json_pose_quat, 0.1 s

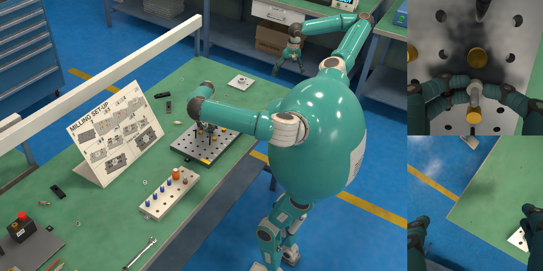R 284 -398 191, 1 1 -100, 78 63 1, 126, tips 0 -75 146, 12 74 147, -12 74 147. L 478 55 27, 0 0 -100, 100 1 0, 13, tips 0 17 129, 12 -14 130, -12 -12 130. Base. Camera -370 1297 1311, 43 -62 -66, -82 -58 1
{"right": {"position": [0.284, -0.398, 0.191], "rotation": [0.002, 0.433, 0.901, 0.005], "gripper": 0.126, "thumb": [0.000, -0.075, 0.146], "index": [0.012, 0.074, 0.147], "middle": [-0.012, 0.074, 0.147]}, "left": {"position": [0.478, 0.055, 0.027], "rotation": [0.002, -0.704, -0.710, -0.001], "gripper": 0.013, "thumb": [0.000, 0.017, 0.129], "index": [0.012, -0.014, 0.130], "middle": [-0.012, -0.012, 0.130]}, "base": [0.000, 0.000, 0.000]}

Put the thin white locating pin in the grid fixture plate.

{"right": {"rotation": [0.003, 0.433, 0.901, 0.005]}, "left": {"position": [0.477, 0.055, 0.027], "gripper": 0.000, "thumb": [0.000, 0.013, 0.128], "index": [0.012, -0.009, 0.128], "middle": [-0.012, -0.009, 0.129]}}
